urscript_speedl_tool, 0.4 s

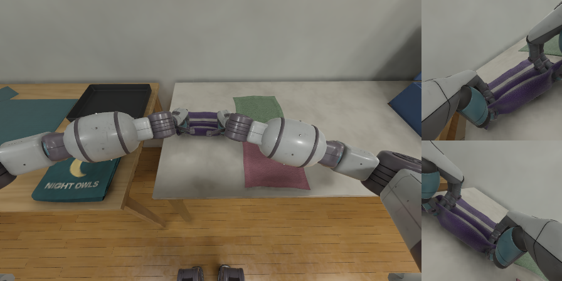R 55 597 490, -4 99 17, -7 -17 98, 8, tips 24 45 151, 30 73 153, 6 74 152. L -128 596 503, 4 98 18, -7 18 -98, 7, tips 24 -45 152, 30 -72 153, 6 -72 152. Base. Head 0 54. Camera 625, 0 81 58, 100 0 0

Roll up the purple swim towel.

speedl(in_tool([0.000, 0.005, 0.000, 0.00, 0.00, 0.00]), a=5) # right
rq_move(255) # right
set_thumb([0.001, 0.003, 0.000]) # right
set_index([0.001, -0.003, 0.001]) # right
set_middle([0.002, -0.006, 0.000]) # right
speedl(in_tool([0.000, -0.005, 0.003, 0.00, 0.00, 0.00]), a=5) # left
rq_move(255) # left
set_thumb([0.001, -0.008, -0.001]) # left
set_index([-0.001, 0.006, -0.001]) # left
set_middle([-0.001, 0.008, 0.000]) # left
set_base([0.000, 0.000, 0.000])
set_head([0.00, 0.00])
